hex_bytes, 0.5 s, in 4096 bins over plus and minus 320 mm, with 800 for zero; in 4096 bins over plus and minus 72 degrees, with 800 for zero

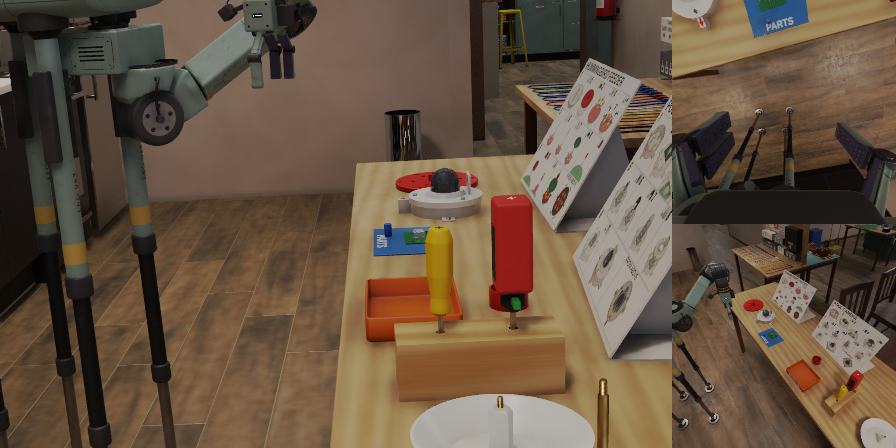R -127 197 1734, 0 100 0, -27 0 -96, 120. Base. Camera 1291, -2 26 97, 100 6 0

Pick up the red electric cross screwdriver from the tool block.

80080080080080080000185175F812
